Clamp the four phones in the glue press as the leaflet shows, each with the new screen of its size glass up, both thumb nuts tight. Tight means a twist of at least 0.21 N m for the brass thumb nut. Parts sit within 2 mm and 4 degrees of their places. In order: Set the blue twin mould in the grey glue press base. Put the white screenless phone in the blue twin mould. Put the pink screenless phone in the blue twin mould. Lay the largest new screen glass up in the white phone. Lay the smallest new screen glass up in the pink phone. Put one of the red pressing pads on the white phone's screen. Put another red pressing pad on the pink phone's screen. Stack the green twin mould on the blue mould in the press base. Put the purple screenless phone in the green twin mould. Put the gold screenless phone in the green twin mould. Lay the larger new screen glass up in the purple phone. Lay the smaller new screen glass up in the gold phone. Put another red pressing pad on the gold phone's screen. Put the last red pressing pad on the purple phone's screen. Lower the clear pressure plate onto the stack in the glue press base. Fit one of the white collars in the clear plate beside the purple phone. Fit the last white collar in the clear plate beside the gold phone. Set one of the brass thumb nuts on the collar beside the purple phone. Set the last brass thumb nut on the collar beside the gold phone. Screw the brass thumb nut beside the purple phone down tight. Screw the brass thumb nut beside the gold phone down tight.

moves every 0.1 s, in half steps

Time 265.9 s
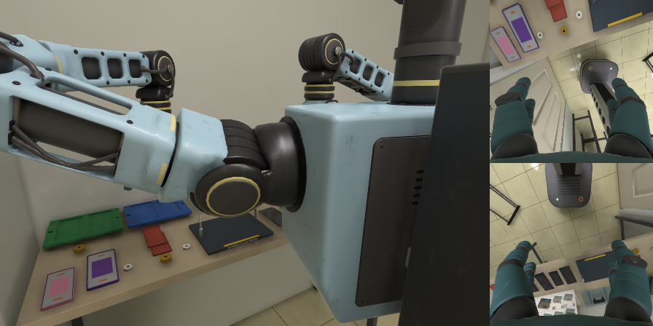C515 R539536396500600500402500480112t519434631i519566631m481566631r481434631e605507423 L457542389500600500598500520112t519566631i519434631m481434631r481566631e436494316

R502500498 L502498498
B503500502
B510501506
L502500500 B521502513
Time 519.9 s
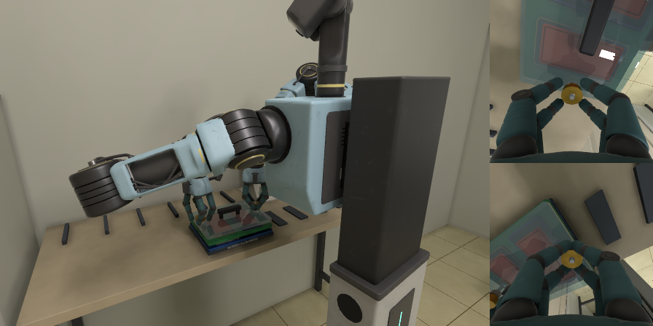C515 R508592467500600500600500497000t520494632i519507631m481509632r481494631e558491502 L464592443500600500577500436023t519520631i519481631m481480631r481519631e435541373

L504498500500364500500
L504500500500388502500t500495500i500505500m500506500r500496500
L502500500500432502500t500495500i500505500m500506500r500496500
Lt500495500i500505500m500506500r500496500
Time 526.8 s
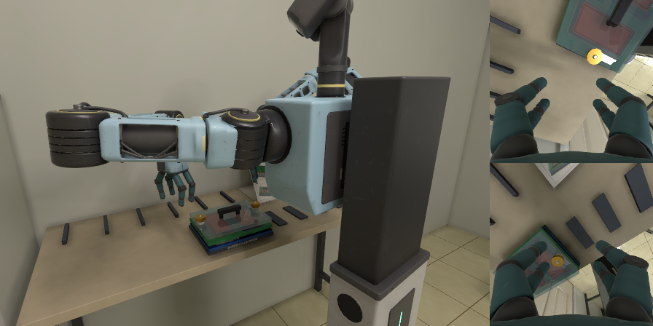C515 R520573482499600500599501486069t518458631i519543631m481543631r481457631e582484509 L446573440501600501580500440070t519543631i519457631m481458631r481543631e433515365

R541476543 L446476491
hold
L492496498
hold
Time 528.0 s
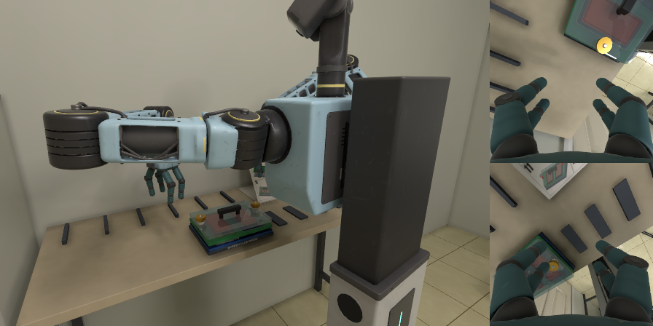C515 R524571486500600500599500486069t518458631i519543631m481543631r481457631e589484510 L441571439500600500580500440070t519543631i519457631m481457631r481543631e434515363

done
